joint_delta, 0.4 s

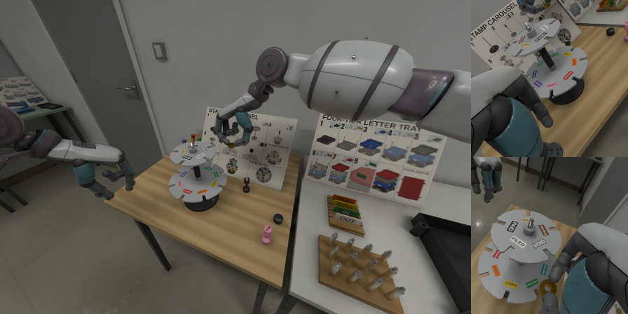R joints 134 14 -88 87 115 -65 -10, 670 217 232, -22 -6 -97, 10 99 -9, 8, tips 24 37 133, 26 75 136, 9 55 79. L joints 99 122 -66 137 111 -45 -11, 419 462 169, -3 -6 -100, -91 41 0, 14, tips 22 -34 153, 23 -82 155, 9 -54 93. Torso joints 294. Base. Head 22 35. Camera 255 34 501, 76 31 -57, 38 -92 0

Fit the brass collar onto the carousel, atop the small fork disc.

R541421511463525493522492t501508497i501492496m500500500 L503502504500504497499501t500500500i500500500m500500500 T497
